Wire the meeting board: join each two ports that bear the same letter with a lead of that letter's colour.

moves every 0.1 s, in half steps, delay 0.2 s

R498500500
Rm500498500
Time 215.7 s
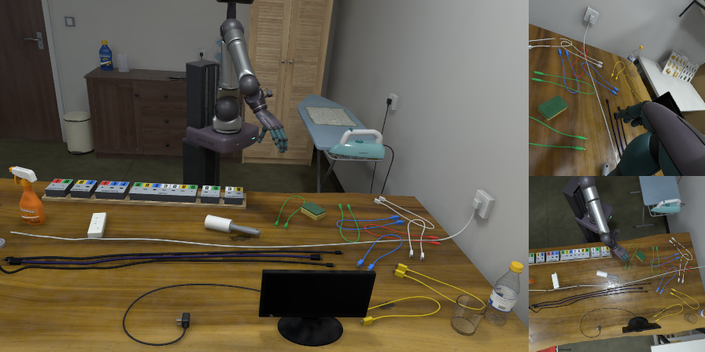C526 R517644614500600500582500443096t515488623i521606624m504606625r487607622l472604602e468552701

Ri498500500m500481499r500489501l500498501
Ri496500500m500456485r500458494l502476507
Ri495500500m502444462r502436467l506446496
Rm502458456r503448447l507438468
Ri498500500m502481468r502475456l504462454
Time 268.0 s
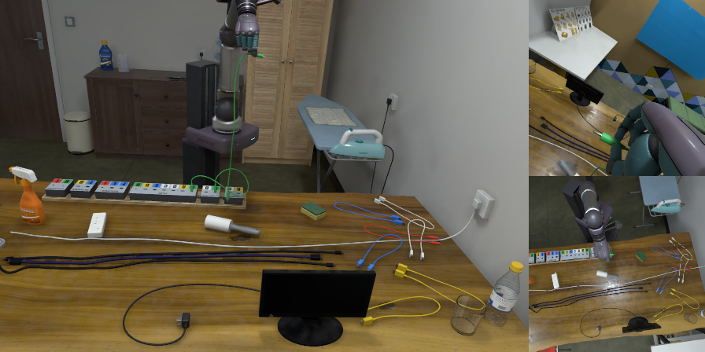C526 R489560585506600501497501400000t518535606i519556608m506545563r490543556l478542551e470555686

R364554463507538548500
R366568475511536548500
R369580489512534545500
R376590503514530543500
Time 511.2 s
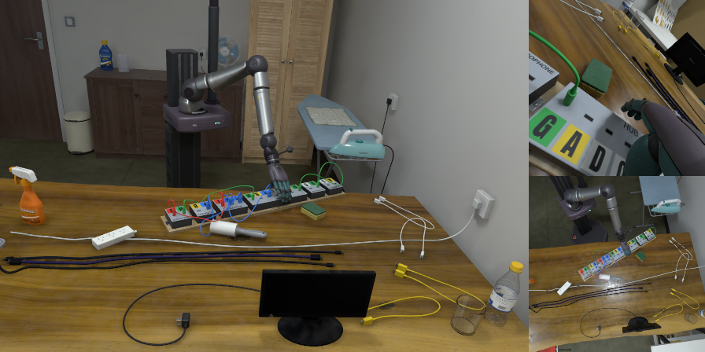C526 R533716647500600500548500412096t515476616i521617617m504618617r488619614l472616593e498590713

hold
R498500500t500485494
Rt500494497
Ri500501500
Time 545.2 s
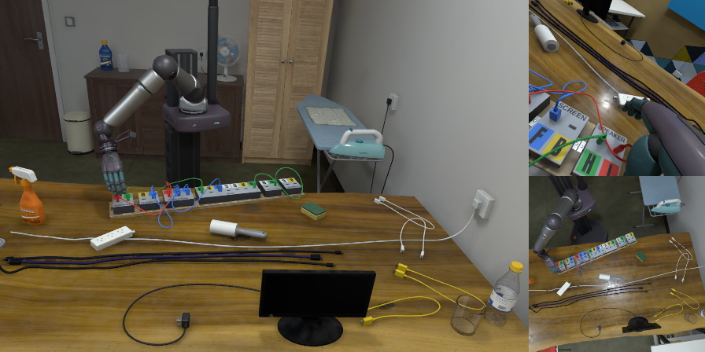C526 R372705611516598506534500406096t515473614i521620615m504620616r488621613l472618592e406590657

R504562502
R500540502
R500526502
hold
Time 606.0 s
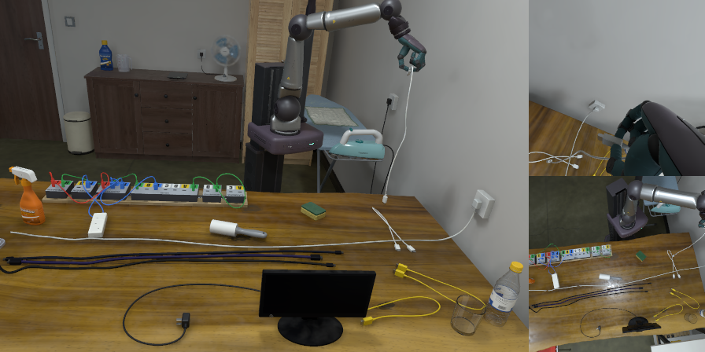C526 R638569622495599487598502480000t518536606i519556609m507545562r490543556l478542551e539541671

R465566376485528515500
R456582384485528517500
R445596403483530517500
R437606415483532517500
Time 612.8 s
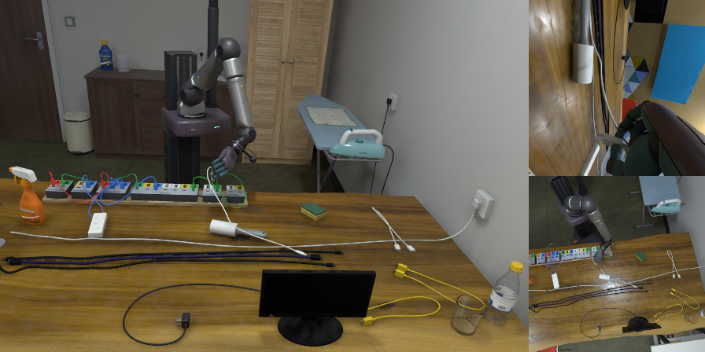C526 R457685620419557489516504401000t518536606i519556609m507545562r490543556l478542551e470569675

R469576592494512506500
R476576567496508504500
R484560539498506502500
R491540519
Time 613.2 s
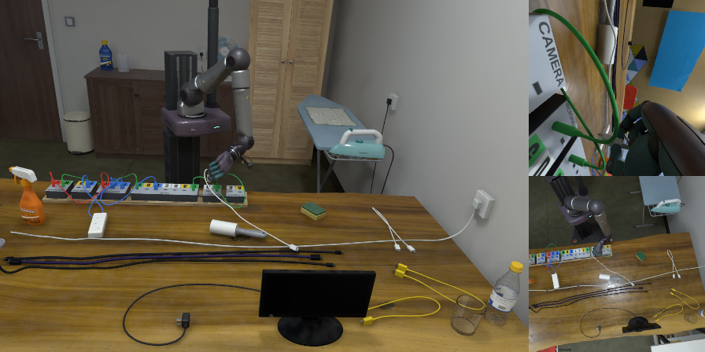C526 R451698638416553493509500400000t518536606i519556609m507545562r490543556l478542551e480580675

R494520506t503523485i505478484
hold
hold
hold
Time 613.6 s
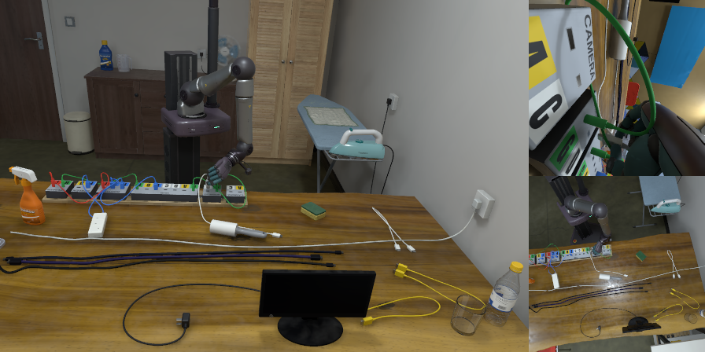C526 R450703640415553494507500400000t518536607i519556609m507545562r490543556l478542551e483585674

hold
hold
R498500498
hold
hold
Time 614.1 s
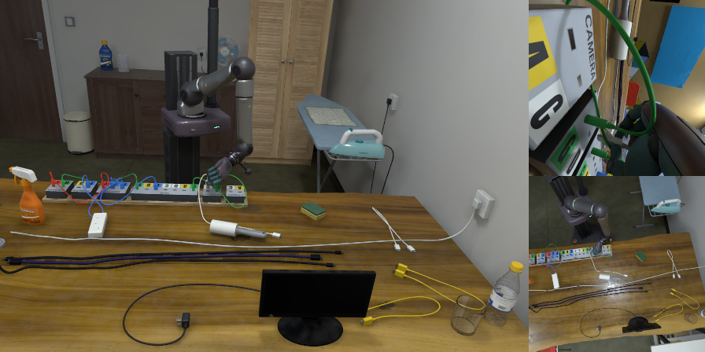C526 R450703640415553494507500400000t517536607i519556609m507545562r490543556l478542551e483585674

R498498500
hold
hold
hold
R498506502500494500500
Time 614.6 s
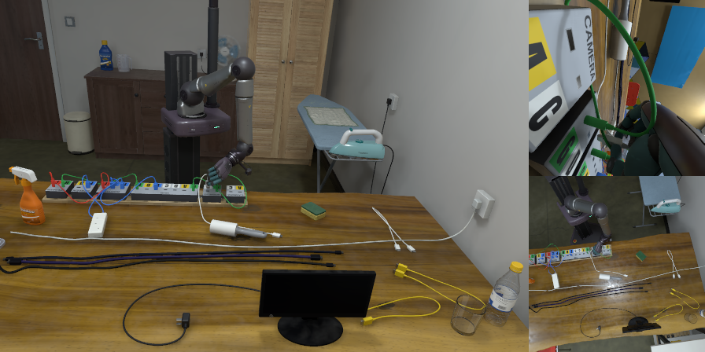C526 R450703640415553494507500400000t517536607i519556609m507545562r490543556l478542551e483585674

R500512504498490500500
R498516504498490500500
R498516502498492500500
R496514500
R498512500
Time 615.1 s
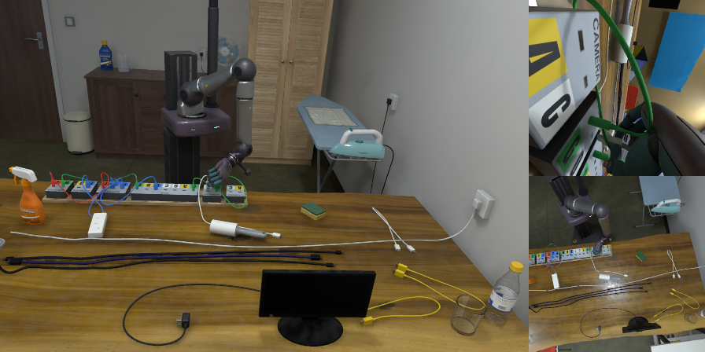C526 R451705640416553489512499401000t517536607i519556609m507545562r490543556l478542551e486588674

R498508502
R498506502
R498506502
hold
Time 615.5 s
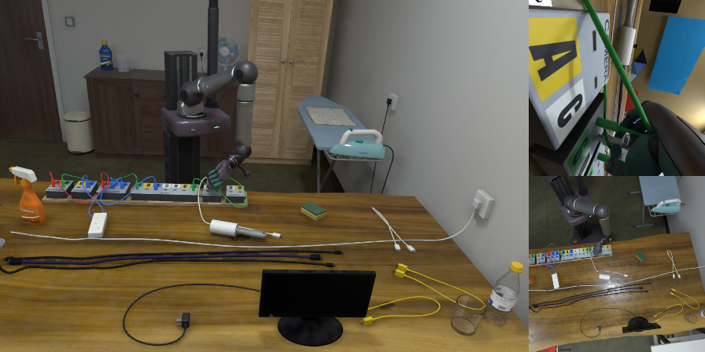C526 R451707640416553488514499401000t517536607i519556609m507545562r490543556l478542551e486589674

hold
R498504502
hold
hold
hold
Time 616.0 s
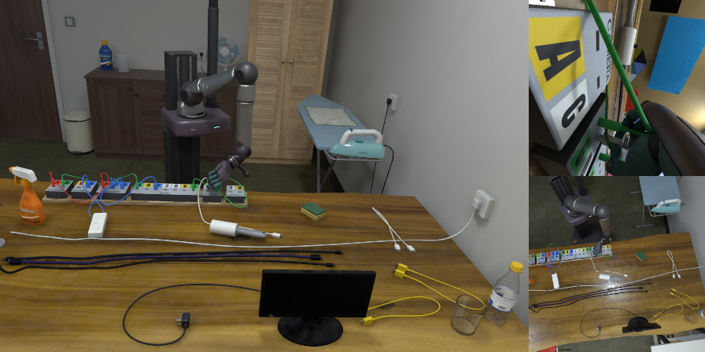C526 R450708640416553488514499401000t517536607i518556609m507545562r490543556l478542551e487590674

R500504502
R500506502500498500500
R500508502
R500510502
R498512502t504524484i506477482
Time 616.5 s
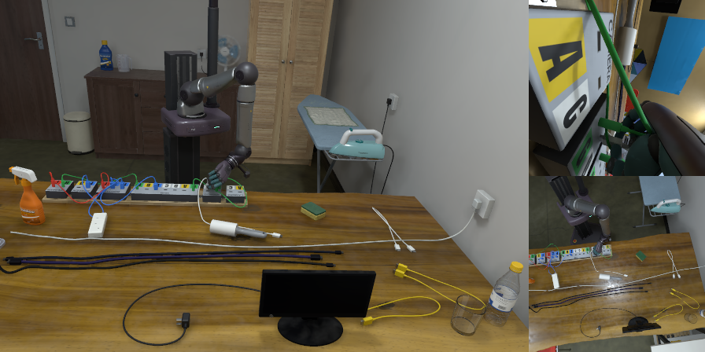C526 R451708640416553487514498401000t517536607i518556609m506545562r490543556l478542551e487590674

R498514502
R498516502
R498516502
hold
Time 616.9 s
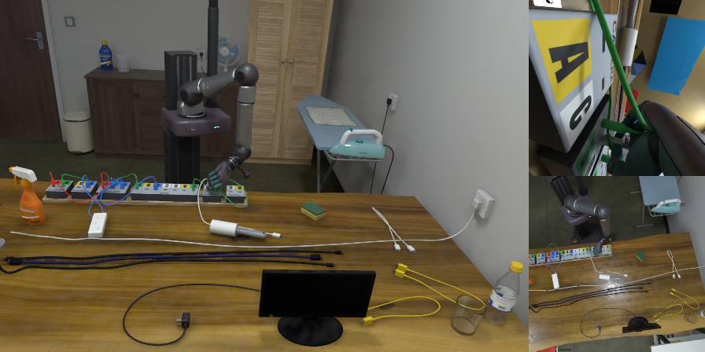C526 R451709640416553487514498401000t516536607i518556609m506545562r490543556l478542551e488592674

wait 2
R498504502t505521486i505479484m500500501
R498498500t503510494i502490492m500499505r500500503l500500502
R500494500t502497499i500504497m500499509r500497506l501497505
R500486500t502492501i499509498m500500508r500498505l501498505
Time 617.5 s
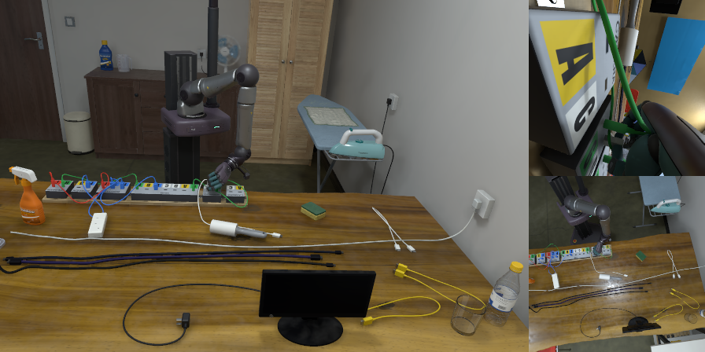C526 R451710640416553487514498401000t516536606i518556609m506544564r490543557l478542551e488592674

R504474502t502491502i499510499m500500506r500499503l500499503e488476501
R504462502t501492501i499507501m500499503r500500502l500500502
R504452502t500497500m500500502r500500502l500500502
R504448502t500500499i500500501m500500502r500500502
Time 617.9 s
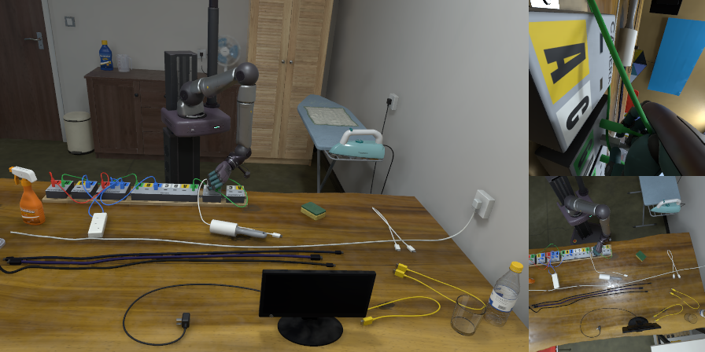C526 R451707640416553487515499401011t518529607i518565607m506544572r490541562l478540556e486588674

R504450502i500499500r500500502l500500502
R504458502r500500502
R500472502t500501500r500500502
Rl501500501
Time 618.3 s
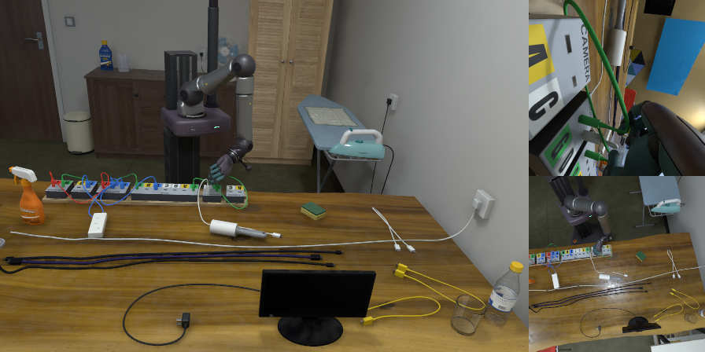C526 R452698640416553487515499401012t518527606i517566608m506543574r490541564l478540558e482580677

R498496500
hold
hold
Rt500499501i500501502
Rt500493509i498509511
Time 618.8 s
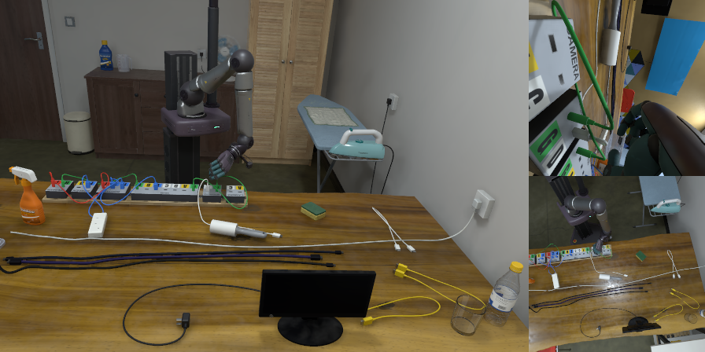C526 R453696640416553487514499401011t518528607i517566608m506543574r490541566l479539560e482578678

Rt501479517i497524517
Rt500469516i498532514
Rt498468507i500526505
Rt497479500i501516498
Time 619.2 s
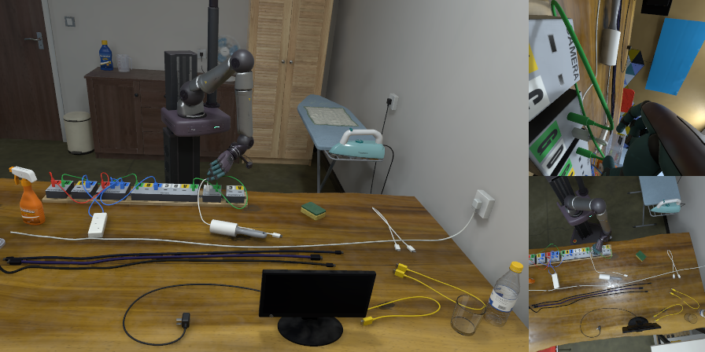C526 R453696640416553487514499401042t519509623i514590625m506543574r490541566l479539560e482578678

hold
Ri500504499
hold
hold
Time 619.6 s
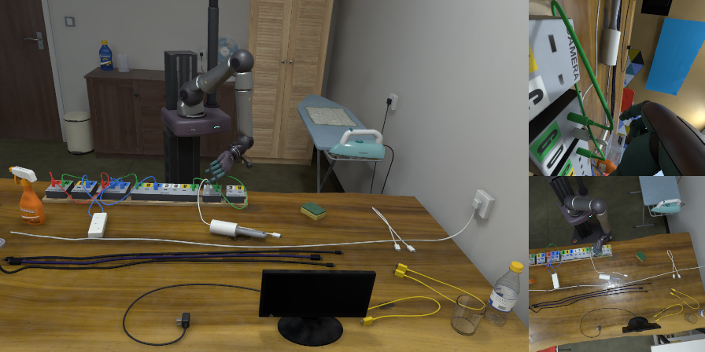C526 R453696640416553487514499401071t516488623i515606623m506543574r490541566l479539560e482578678

hold
R498484500504502500500t500516501i500488502
R502470496508506498500
R511462483522518493500t499514501i500487501
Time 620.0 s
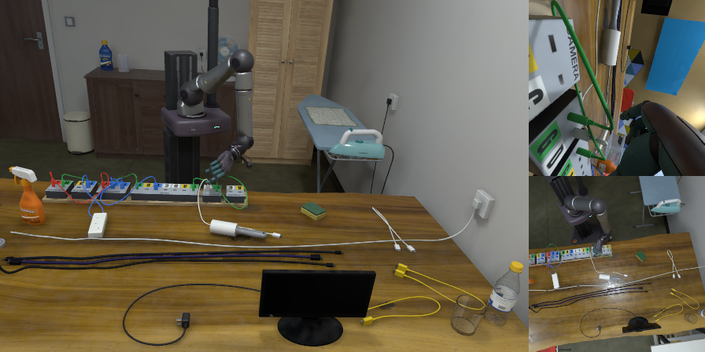C526 R453695640416553488514499401067t516491624i515603624m506543574r490541566l479539560e481578678

R520466471535530486500t499512500i500489500
R534478456545536476500t500513500i500489500
R541492448548538465500t500513500i500489500e409480439
R551502439548536457500t500511500i500489500e410498429
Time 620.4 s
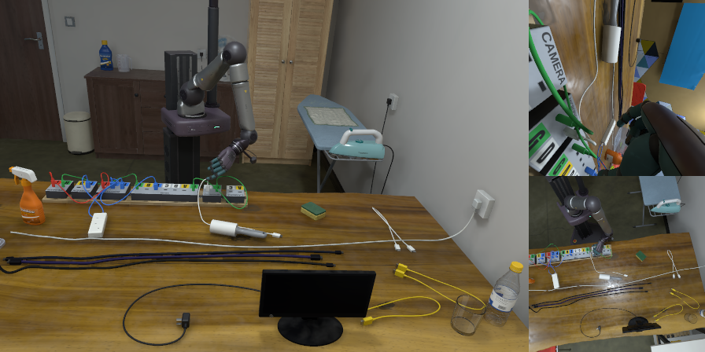C526 R456690637420559510500516401039t515510625i515586626m506543574r490541566l479539560e470569674

R556506433543536450500t500508500i500488500e412512425
R560508429537532444500t500501500i500497500
R564508426529530438500t501507499i501492499m500500498r500500498l500500498
R566508424518528433500t500500499i500496499m499500500r500499500l500499500
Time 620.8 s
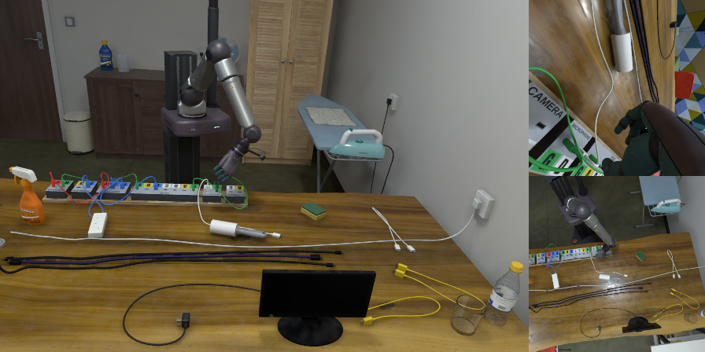C526 R467691627444571543488544411022t515521625i515574626m506543574r490541566l479539560e454570662

R568506424508526431500t501507498i501490498m500500498r500500499l500500499
R570508424496526430500t500501500i500498500m500500501r500500501l500500501
R574508426486526431500t500508499i500493499m500500498r500501498l500500499e434524463
R574512428476528433500t499497501i499505501m500500501r500500501l500500501
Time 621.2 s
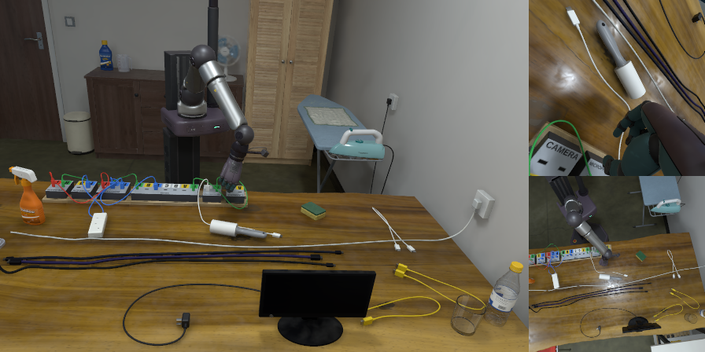C526 R483693611489583554496554416014t516526623i516567624m506543573r490540565l479539559e441574653

R574514430469528438500
R571516436463530446500
R569520444459530454500
R562522457458528464500
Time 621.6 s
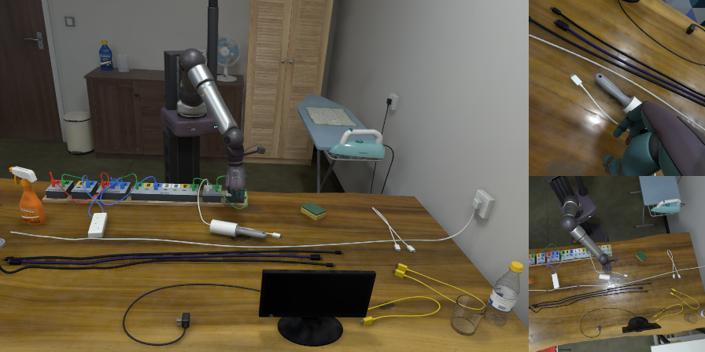C526 R496695599525588540498541409018t515524624i515571625m506543574r490540566l478539560e435577649

R554524465460528472500
R545524474463526478500
R539526476465526484500
R535540480467526490500
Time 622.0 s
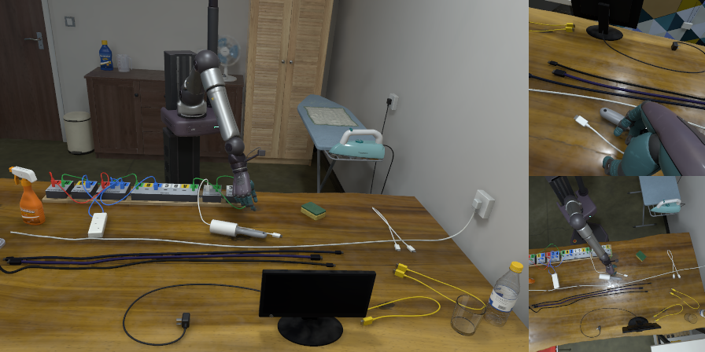C526 R507700590546588512488520403019t515523624i515571625m506543574r490540566l478539560e456579655

R533550482468526494500
R523554487474520495500
R514546493482512497500
R504530498
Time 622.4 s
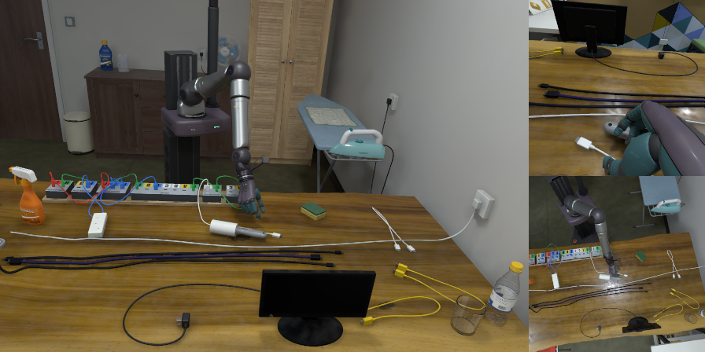C526 R513708585551585490474503403019t515523624i515571625m506543574r490540566l478539560e485593670

hold
hold
hold
hold
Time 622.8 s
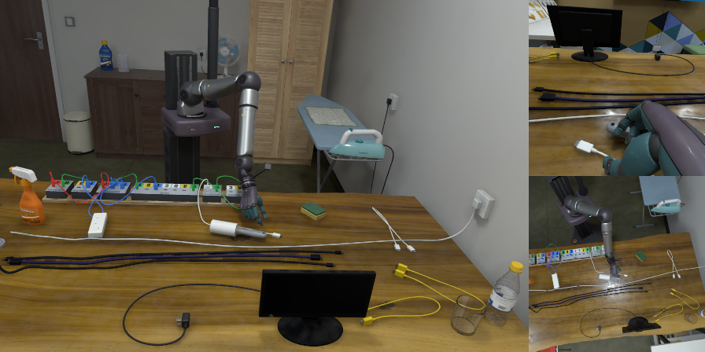C526 R513712585551584485472500404019t515523624i515571625m506543574r490540566l478539560e491599673

hold
hold
R512502497
R530506492
R551512487
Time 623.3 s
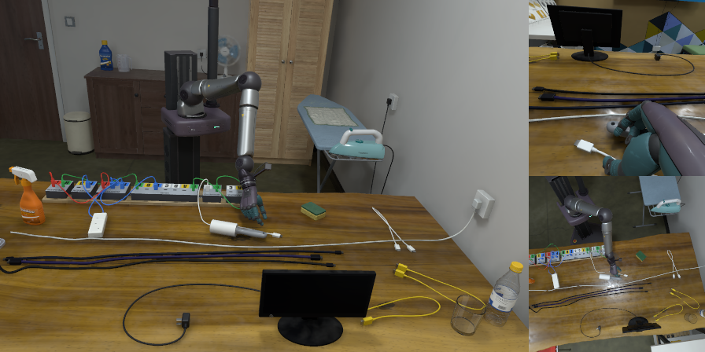C526 R514712585551585485472500404019t515523624i515571625m506543574r490540566l478539560e491600673

R559520483500502500500
R549534485
R534544492500504500500
R514544497
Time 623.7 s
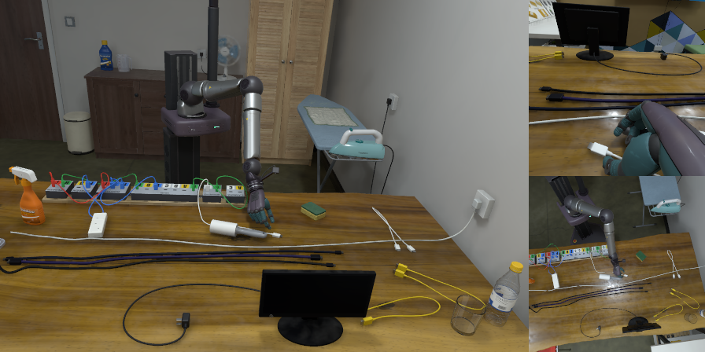C526 R523715582551585485471500404019t515523624i515571625m506543574r490540566l478539560e494606674

R504538500
R498526500
R498518500
hold
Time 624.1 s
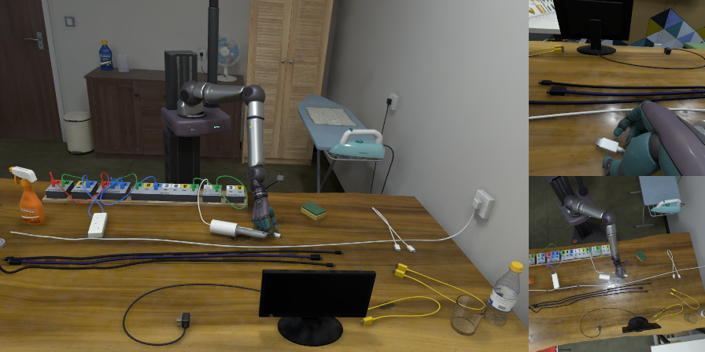C526 R526723581551585484470500405019t515523624i515571625m506543574r490540566l478539560e496614674

hold
hold
Rt500505500i500496500
hold
Ri500496500
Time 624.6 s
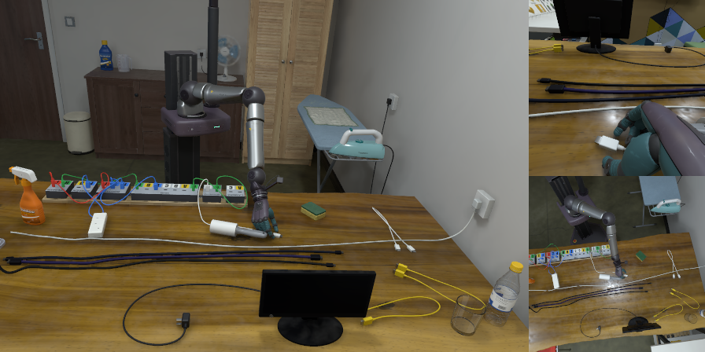C526 R526723581551585484470500405019t515523624i515571625m506543574r490540566l478539560e496615674

Rt499504500i500495500
Rt499504500
Ri500495500
Rt499504500i500495500
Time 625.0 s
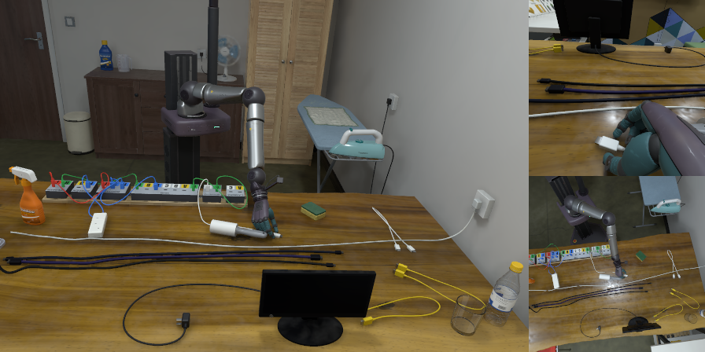C526 R526723581551585484470500405012t516528624i515566626m506543574r490540566l478539560e496615674

Rt499504500i500495500
Rt499504500i500494500
Rt499505500i500494500
Rt499501499i500497499
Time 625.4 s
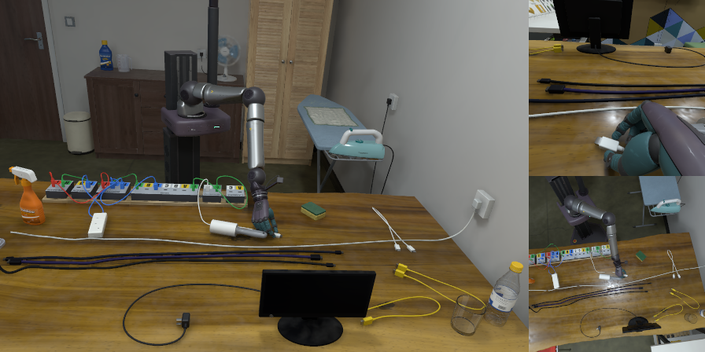C526 R526723581551585484470500405006t516531625i516562626m506543574r490540566l478539560e496615674

Rt500508498i501491497m500500499r500500499l501500499
Rt501515495i503485494m500500497r500500497l501500497
Rt501519493i503481493
Ri503482493m500500497r500500497
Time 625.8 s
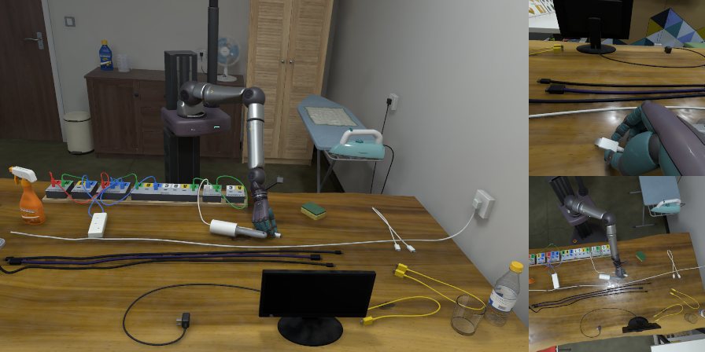C526 R526723581551585484470500405004t516532625i516560626m506543573r490540566l479539559e496615674

Rt501519493i503482493m500500497r500500497l501500497
Rt501518494m500500497
Rm500500497r500500497
Rm500500497r500500497l500500498
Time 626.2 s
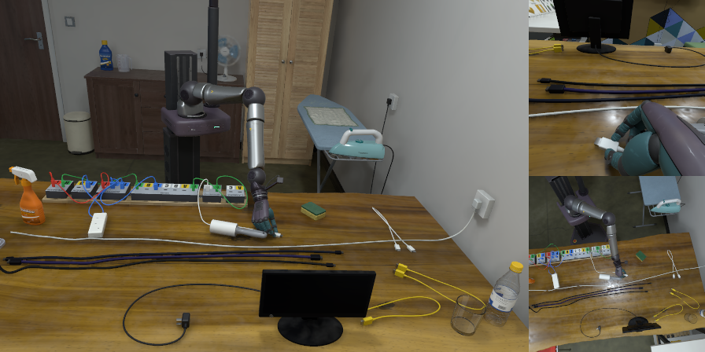C526 R526724581551585484470500405003t516533624i516559625m506544569r490540561l479539555e496616674

hold
R498500502m500500497r500501497l500500498
R496490502
R494472502500502502500
R490438505502506506500t500516495i502485495m500501498r499501499l500501499
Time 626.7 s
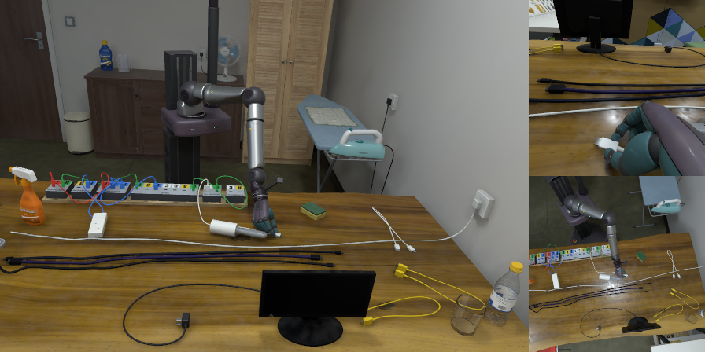C526 R525723581551585484470500405003t516533624i516559625m507544565r490541557l479539552e496615674

R483404511505510512500t500510497i501490497
R471374518507516520500t500508498i501492498r500501499
R455360524512522529500t501510497i502489496r500502499l500501499
R436366535516530537500t501512497i502487496e487398563
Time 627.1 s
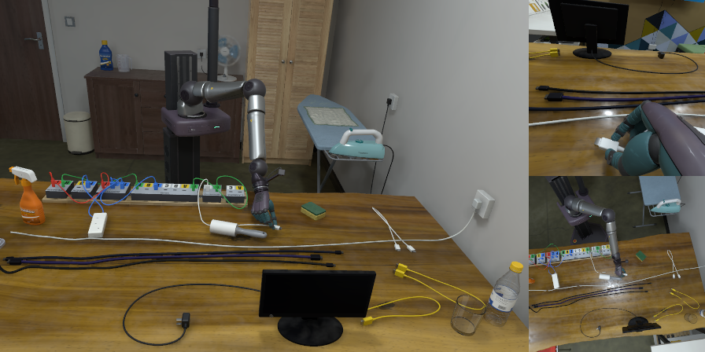C526 R523710583545588484465500406004t516533624i516560626m507545563r490541557l479540552e496602679

R414382545520536543500t502514496i502485495e483412557
R389410554526540545500t502516495i502484494l500501500e482432545
R373434561530542544500t502518494i503482493e484450531
R365458565534542544500t502519493e485466513
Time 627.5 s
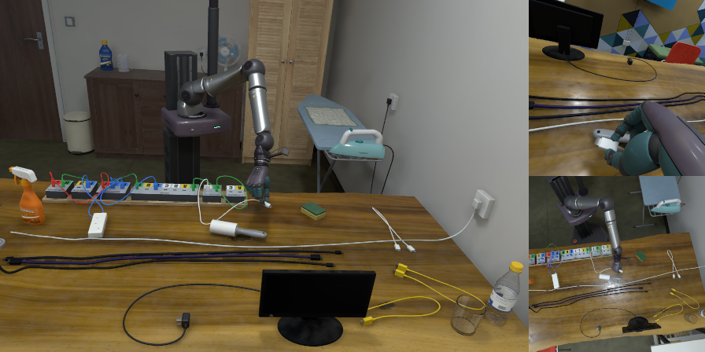C526 R509689590520597488447500415004t516533624i516560626m507545563r490543556l478541551e493586690

R361472568536542542500
R357482568538540540500
R355490568540540538500
R353496566542540534500
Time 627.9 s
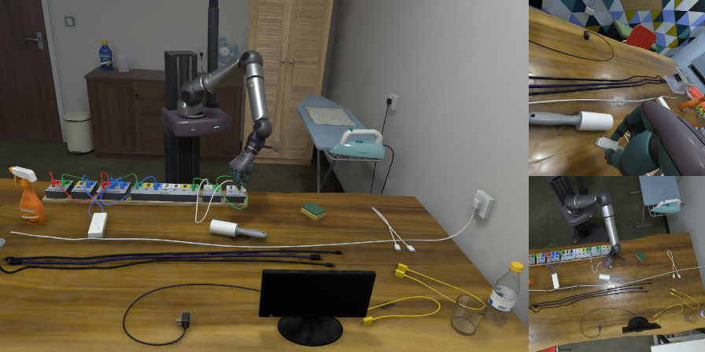C526 R484683602494600507428500431003t516534624i516560626m507545563r490543556l478542551e490580691

R353500566544540532500
R351506566546540528500
R351508568547540525500
R351510566549540523500
